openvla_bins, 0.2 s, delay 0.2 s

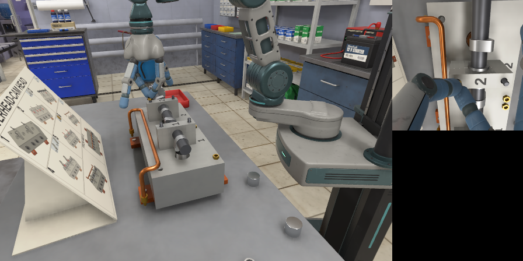R -134 -110 700, 3 89 46, 88 20 -43, 0, tips 0 -6 156, 104 0 152, 0 6 157, -104 0 152. Base. Camera 413, -3 -88 -47

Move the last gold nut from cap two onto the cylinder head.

128 125 127 128 128 128 0 128 128 128 127 128 129 128 128 128 129 128 129 128 128 128
